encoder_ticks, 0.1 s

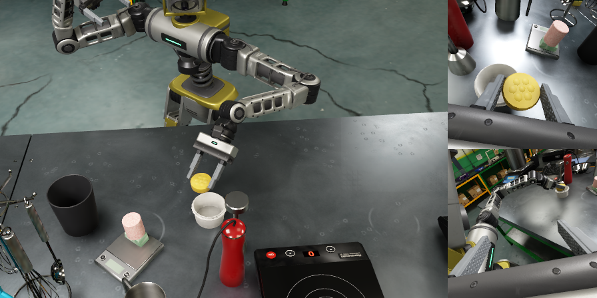R joints 76 33 -10 117 -59 87 12, 284 -87 1352, -5 94 -34, 99 0 -14, 110. L joints 93 88 -84 108 -113 52 33, 520 451 1116, 79 7 -60, 9 -100 0, 58. Torso joints 441. Camera 1143 988 2031, -58 -43 -70, -60 80 0
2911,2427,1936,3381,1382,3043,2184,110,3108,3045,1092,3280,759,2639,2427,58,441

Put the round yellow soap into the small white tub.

2911,2427,1936,3381,1382,3043,2184,110,3105,3043,1093,3260,771,2630,2407,52,441
